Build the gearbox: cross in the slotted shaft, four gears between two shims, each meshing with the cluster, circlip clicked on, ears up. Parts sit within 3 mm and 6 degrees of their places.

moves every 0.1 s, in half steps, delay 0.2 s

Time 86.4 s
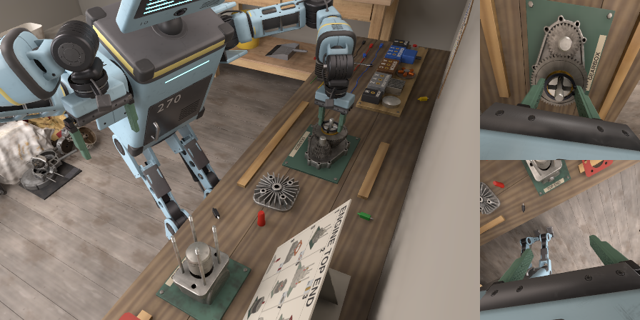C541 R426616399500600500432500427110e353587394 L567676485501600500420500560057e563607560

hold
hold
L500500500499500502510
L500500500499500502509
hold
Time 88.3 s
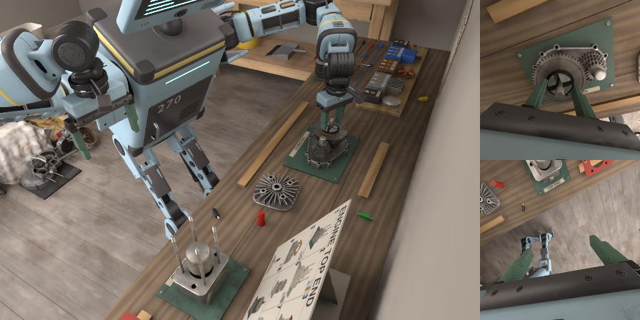C541 R426616399500600500432500427110e353587394 L568674485500600500415500447049e562604560

L500514500500500500500
L500508500
hold
hold
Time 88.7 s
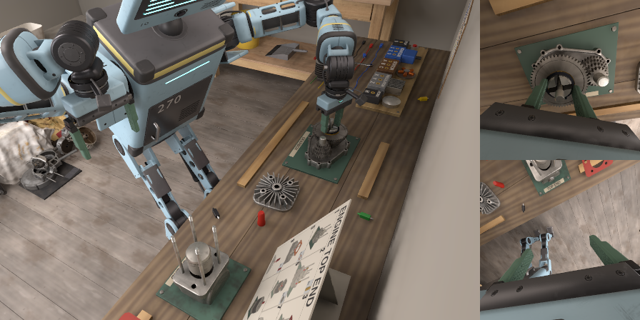C541 R426616399500600500432500427110e353587394 L568676485500600500418500443049e563605559

L500510500
L500516500
L500522500
L500530503
L500536503
L500540503
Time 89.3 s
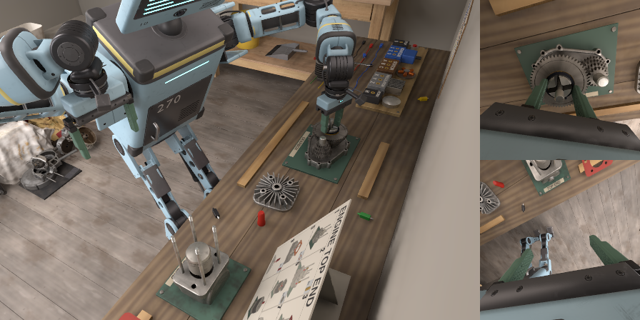C541 R426616399500600500432500427110e353587394 L568676485500600500418500443049e563605559

L500542503
L502538501
L502530501
L502522501
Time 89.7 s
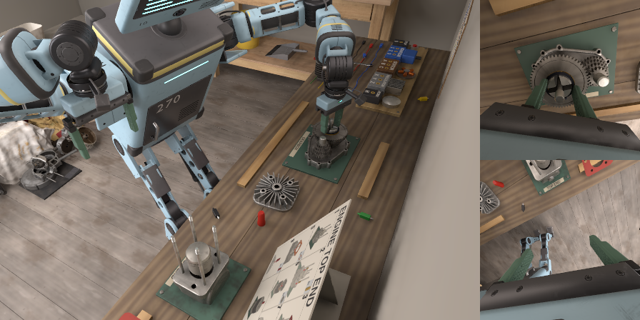C541 R425616399500600500432500427110e353587394 L568677485501600499418500443049e563606559

L500512500
L500504500
L500502500
hold
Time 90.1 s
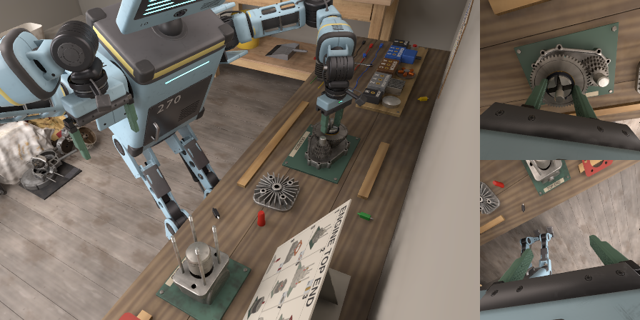C541 R426616399500600500432500427110e353587394 L567677485500600500418500443049e563606559

hold
L500484500500500500513
L501464498
L505436494e494470501
L510420488500500500518e492460494
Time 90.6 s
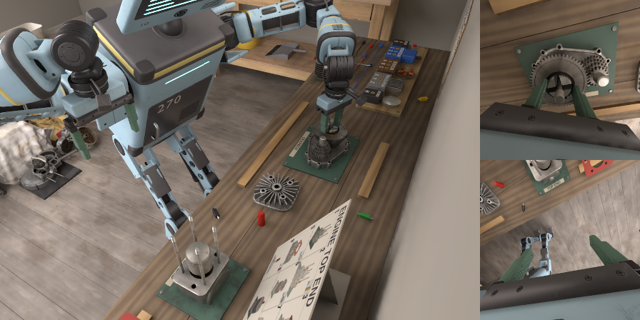C541 R426616399500600500432500427110e353587394 L567676485500600500418500443054e563605560

L522418467e494464472
L531434453
L528452456
L520468470
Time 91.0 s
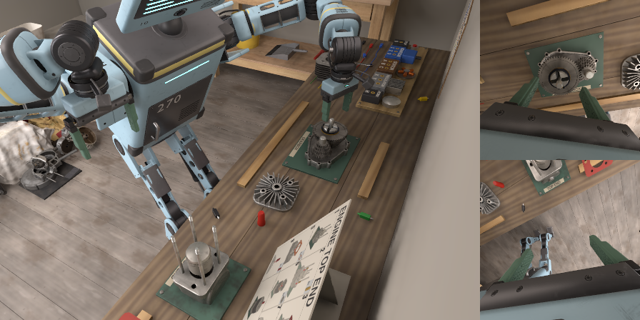C541 R426616399500600500432500427110e353587394 L570660481500600500418500443080e561598557

L510486488
L504496495
hold
hold
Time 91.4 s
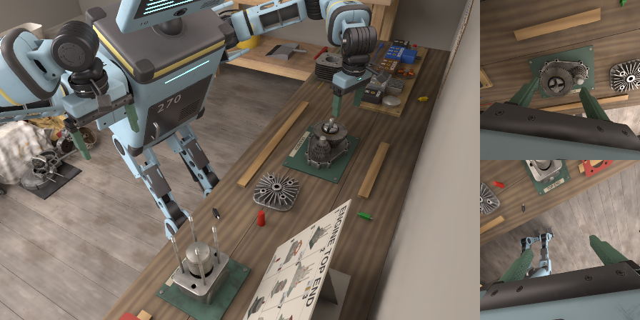C541 R426616399500600500432500427110e353587394 L575652475500600500417500443080e561596550

hold
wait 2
L500500503
hold
hold
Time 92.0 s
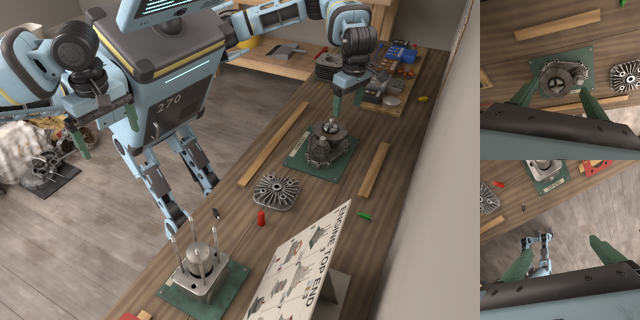C541 R426616399500600500432500427110e353587394 L575652474500600500417500444080e561596550

L500502500
hold
hold
hold
hold
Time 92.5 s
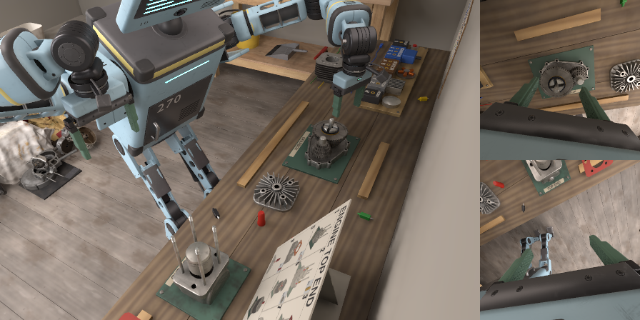C541 R426616399500600500432500427110e353587394 L575652475500600500417500444080e561596550

hold
hold
hold
hold
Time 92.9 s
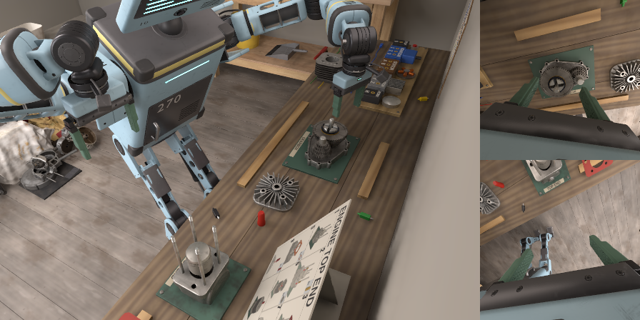C541 R426616399500600500432500427110e353587394 L575652475500600500417500443080e561596550

hold
hold
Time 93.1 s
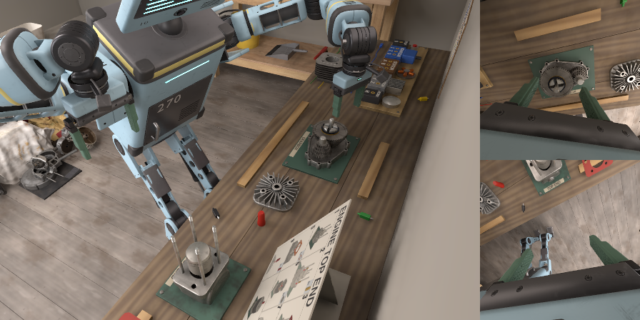C541 R426616399500600500432500427110e353587394 L575652475500600500418500443080e561596550

hold
hold
hold
hold
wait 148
done
